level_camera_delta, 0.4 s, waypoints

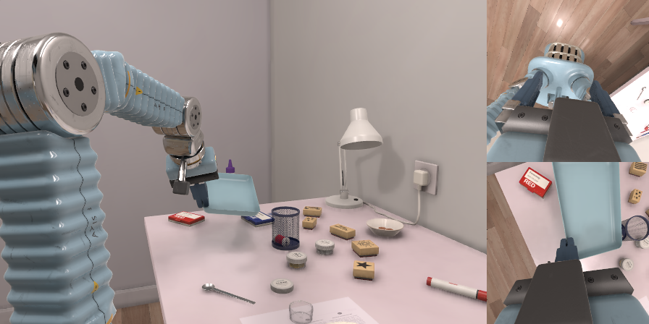R -92 225 816, 12 83 54, 98 -17 5, 2. L -481 90 418, 0 100 0, 73 0 68, 94. Camera 1010, 0 18 98, 100 2 0

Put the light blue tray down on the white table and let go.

R463569465479500485498 L500500500500500500500
